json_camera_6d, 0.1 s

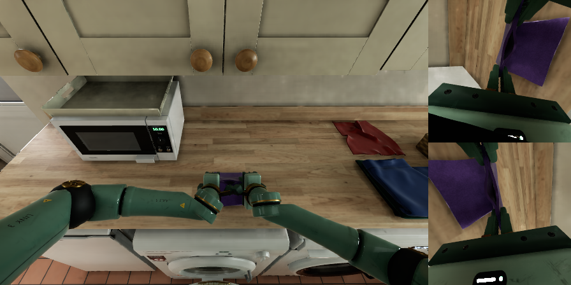R 106 146 674, -15 -9 98, -1 -100 -9, 7. L 7 144 665, 14 -10 99, 1 100 10, 6. Base. Head 0 46. Camera 1584, 0 -70 -72
{"right": {"position": [0.106, 0.146, 0.674], "rotation": [-0.988, 0.021, -0.151, -0.007, -0.996, -0.092], "gripper": 0.007}, "left": {"position": [0.007, 0.144, 0.665], "rotation": [0.990, 0.005, -0.143, 0.009, 0.995, 0.096], "gripper": 0.006}, "base": [0.000, 0.000, 0.000], "head": [0.001, 0.799]}

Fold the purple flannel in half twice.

{"right": {"position": [0.105, 0.167, 0.672], "rotation": [-0.988, 0.026, -0.151, -0.007, -0.993, -0.122], "gripper": 0.007}, "left": {"position": [0.005, 0.166, 0.664], "rotation": [0.990, 0.012, -0.139, 0.006, 0.991, 0.130], "gripper": 0.006}, "base": [0.000, 0.000, 0.000], "head": [0.001, 0.800]}
